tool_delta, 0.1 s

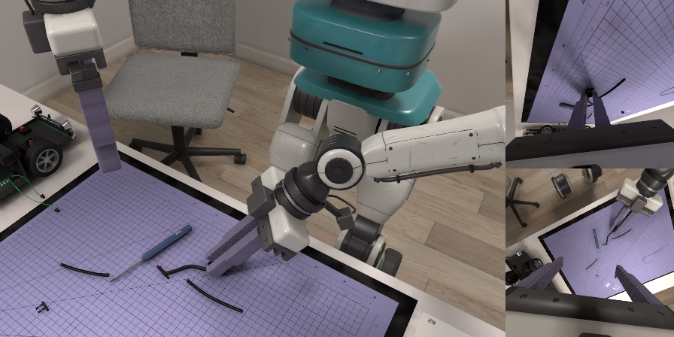R -196 351 457, 0 100 0, 39 0 -92, 128. L -52 574 409, -66 75 -9, 13 0 -99, 15. Camera 601, 1 68 74, 100 -1 0

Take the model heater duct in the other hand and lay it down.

R500500501500500500500 L500500500500500500517
